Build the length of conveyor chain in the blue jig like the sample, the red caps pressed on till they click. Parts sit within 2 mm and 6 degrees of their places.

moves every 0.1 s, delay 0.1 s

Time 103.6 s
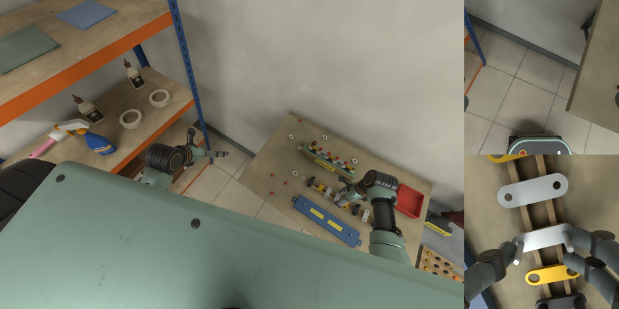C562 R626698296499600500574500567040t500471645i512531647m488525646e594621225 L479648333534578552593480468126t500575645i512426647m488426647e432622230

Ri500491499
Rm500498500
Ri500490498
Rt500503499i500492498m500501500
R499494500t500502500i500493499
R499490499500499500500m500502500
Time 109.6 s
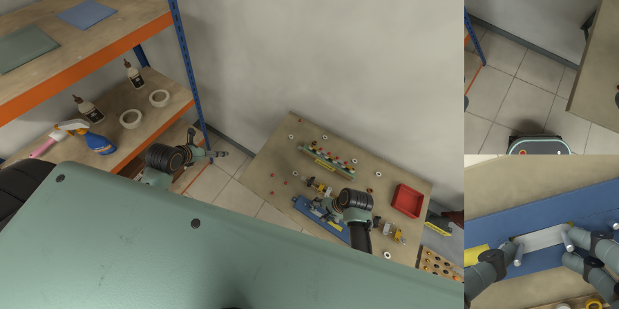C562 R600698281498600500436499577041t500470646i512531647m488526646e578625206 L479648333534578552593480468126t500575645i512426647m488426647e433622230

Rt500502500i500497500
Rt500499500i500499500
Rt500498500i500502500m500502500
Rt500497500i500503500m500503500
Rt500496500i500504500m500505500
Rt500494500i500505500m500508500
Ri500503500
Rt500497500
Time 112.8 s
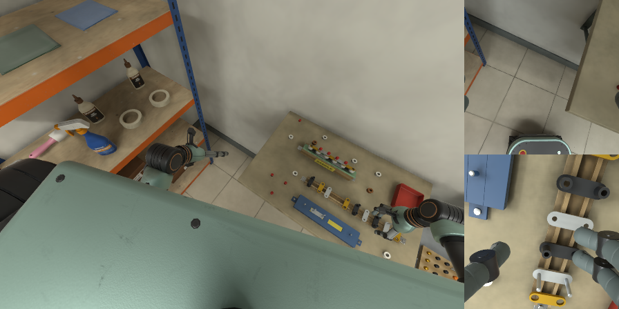C562 R652686267499600501543500590055t500463646i512536646m488536647e618600201 L479648333534578552593480468126t500575645i512426647m488426647e432622230

R532501492499520499500
R531502491500520499500
R529503492500519499500
R525503493500516499500
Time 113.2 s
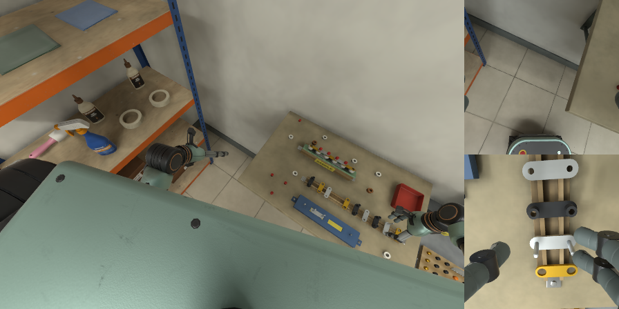C562 R666687264499600500566500575055t500463646i512536646m488536647e620600206 L479648333534578552593480468126t500575645i512426647m488426647e432622230

R517502495500512499500
R508500497
hold
hold
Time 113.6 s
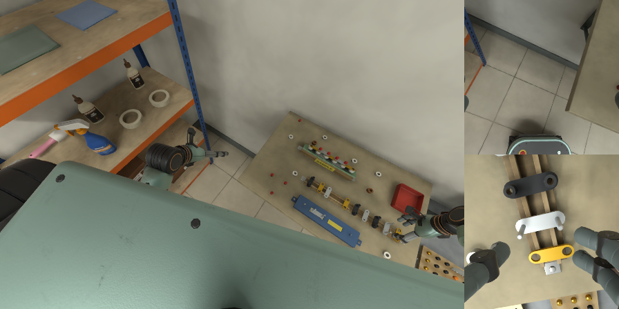C562 R671688263500600500574500567055t500463646i512536646m488536647e620600209 L479648333534578552593480468126t500575645i512426647m488426647e432622230

hold
hold
hold
R498498500
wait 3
R498505499
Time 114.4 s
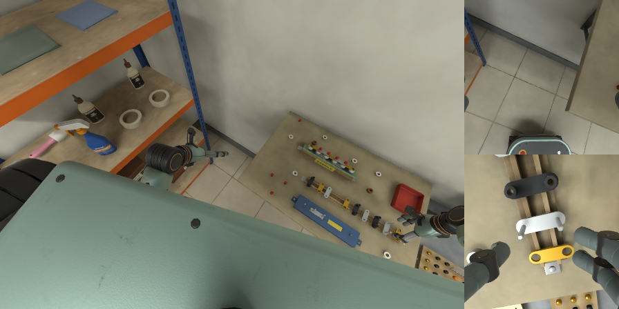C562 R670688263500600500574500567055t500463646i512536646m488536647e620600208 L479648333534578552593480468126t500575645i512426647m488426647e432622230

R497512498
R497518499
R498519499
R498516500
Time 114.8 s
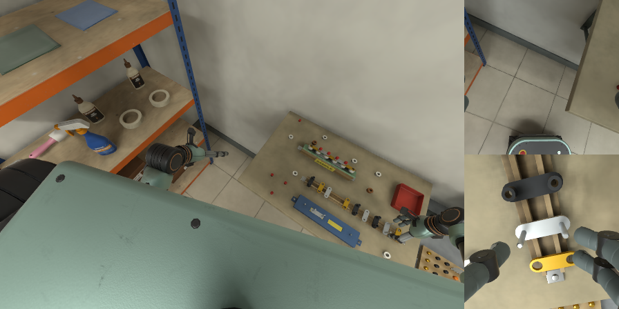C562 R670695263500600500574500567055t500463646i512536646m488536647e618603212 L479648333534578552593480468126t500575645i512426647m488426647e432622230

R499511500
R500505500
R499501499
hold
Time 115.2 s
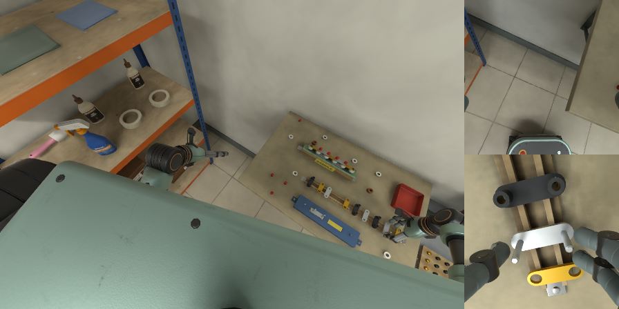C562 R670698263500600500574500567055t500463646i512536646m488536647e617605215 L479648333534578552593480468126t500575645i512426647m488426647e432622230

Rt500505500i500496501m500495500
Rt500512500i500488501m500488500
Rt500512500m500488500
Rt500502499i500499499m500498499
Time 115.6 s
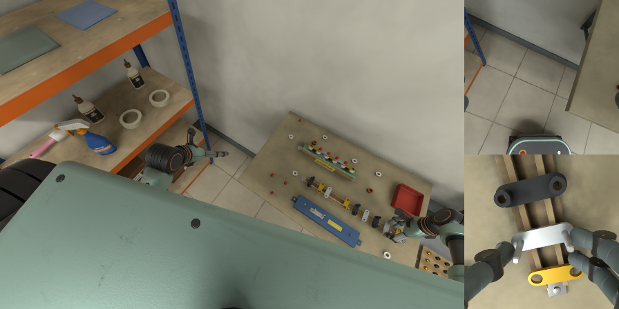C562 R670698263500600500574500567041t500470646i512530648m488527647e617605215 L479648333534578552593480468126t500575645i512426647m488426647e432622230

Rt500503498i500498498m500500499
Rt500506498i500494498m500499499
hold
Rt500507499i500492499m500496499
Ri500491499
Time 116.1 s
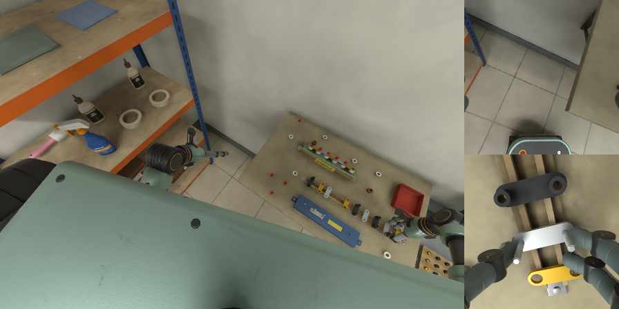C562 R670698263500600500574500567039t500472645i512532647m488524646e616605214 L479648333534578552593480468126t500575645i512426647m488426647e432622230

hold
Ri500490498m500498500
R499496499
R499487499
R498477499500499500500
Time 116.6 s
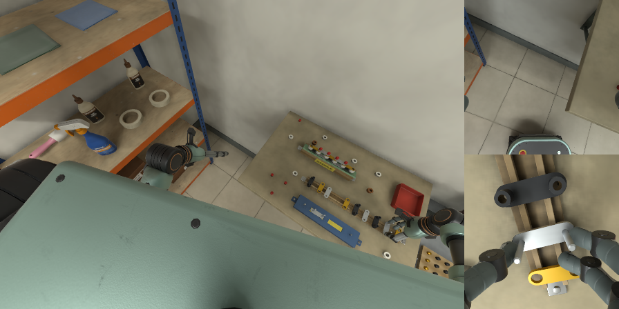C562 R670697262500600500574500567038t500472645i512531647m488522645e617604213 L479648333534578552593480468126t500575645i512426647m488426647e432622230

R491476501500493500500
R483482502500485500500
R478489503500481501500
R477492504500480501500
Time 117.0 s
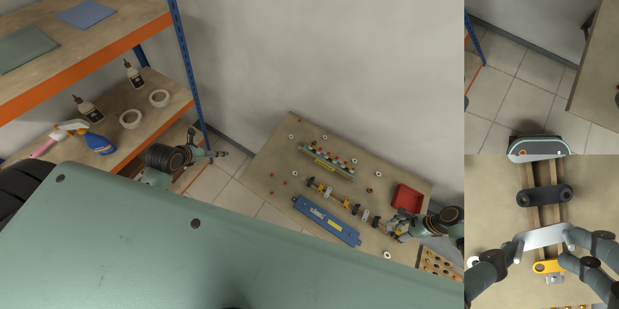C562 R665689264500600500561500579038t500472645i512531647m488522645e619601206 L479648333534578552593480468126t500575645i512426647m488426647e432622230

R477495504500480500500
R477497504501480500500
R476499504501480501500
R475499504501480501500
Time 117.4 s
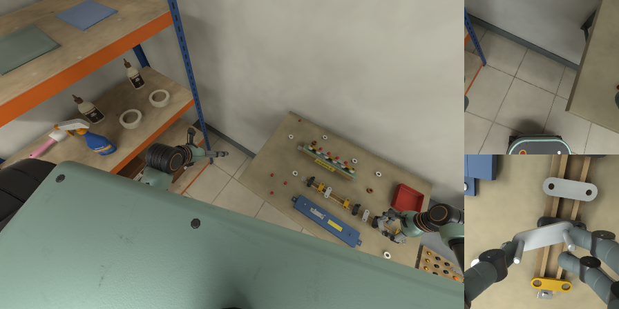C562 R656688266499600500536500593038t500472645i512531647m488522645e617601202 L479648333534578552593480468126t500575645i512426647m488426647e432622230

R476499503500480500500
R476499504500480500500
R476499504500480501500
R475498504501480501500
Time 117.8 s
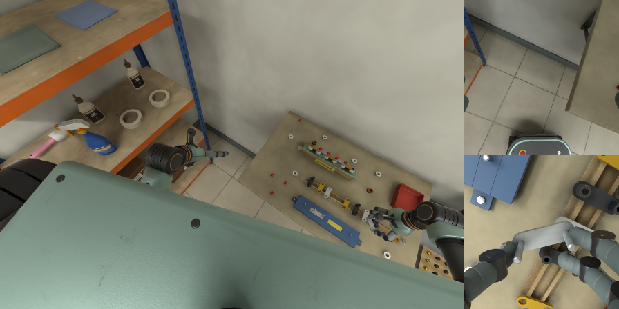C562 R646689267499600500509500600038t500472645i512531647m488522645e615603200 L479648333534578552593480468126t500575645i512426647m488426647e432622230

R476498504501480500500
R475499504500480500500
R476499504500480500500
R476499504500480500500
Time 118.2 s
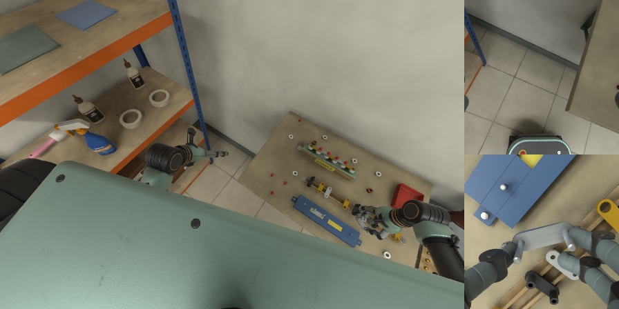C562 R637688269499600500480499598038t500472645i512531647m488522645e611606198 L479648333534578552593480468126t500575645i512426647m488426647e432622230

R477499504501480500500
R477499503500480501500
R477502503500480501500
R478505504500481500500
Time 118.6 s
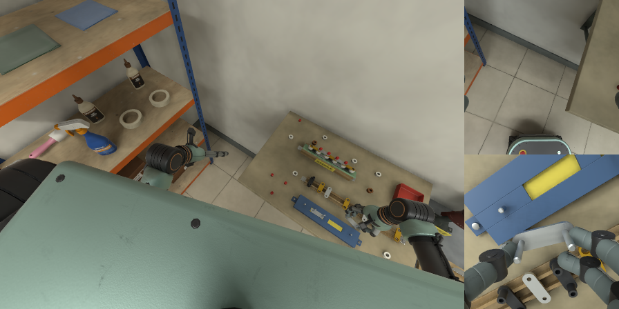C562 R629689271498600500456499590038t500472645i512531647m488522645e608608198 L479648333534578552593480468126t500575645i512426647m488426647e432622230

R479507504501481500500
R482508503501483500500
R489505501500490500500
hold
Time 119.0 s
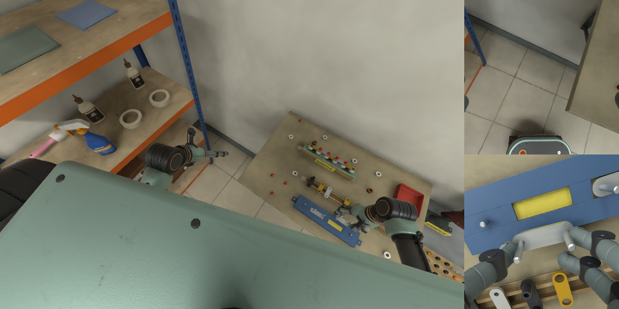C562 R621692273498600500435498576038t500472645i512531647m488522645e600614198 L479648333534578552593480468126t500575645i512426647m488426647e433622230

hold
hold
hold
R495502494506500497500
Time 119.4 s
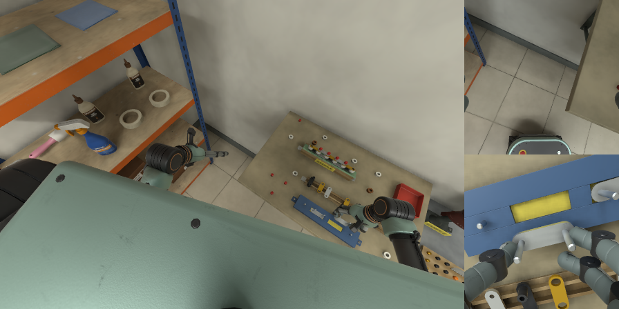C562 R621692273498600500435498576038t500472645i512531647m488522645e600614199 L479648333534578552593480468126t500575645i512426647m488426647e432622230

R490505490511500494500
R486506486513500493500
R487504488513500493500
R491505492
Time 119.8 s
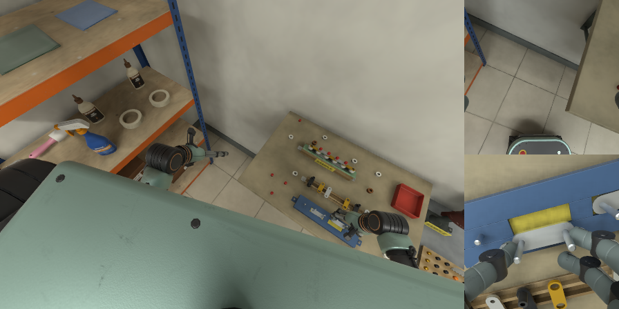C562 R617695269507598516434492575038t500472645i512531647m488522645e597610186 L479648333534578552593480468126t500575645i512426647m488426647e432622231

R497505497503500499500
R500505500501500500500
R500504500
R498502498
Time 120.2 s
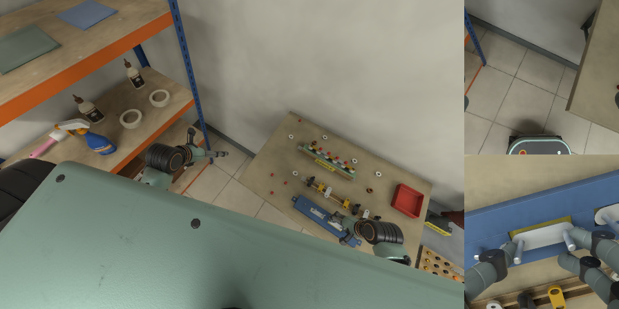C562 R616697268508598519434491575038t500472645i512531647m488522645e595610185 L479648333534578552593480468126t500575645i512426647m488426647e432622230

R497500497
R498500497499500501500
R501500498497500503500
R503501500493500504500
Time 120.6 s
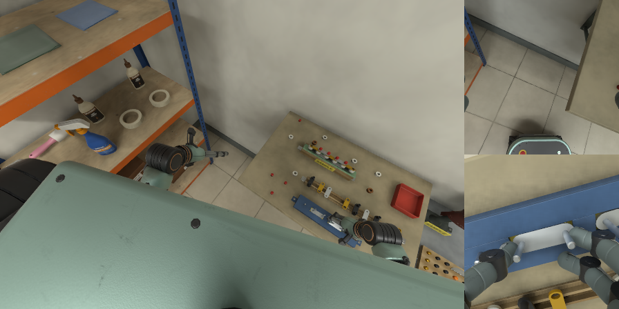C562 R616697268506598518434491575038t500472645i512531647m488522645e596610186 L479648333535578552593480468126t500575645i512426647m488426647e433622231

R502501503490500505500
R501502504488500505500
R501501504489500504500
R500500502493500503500
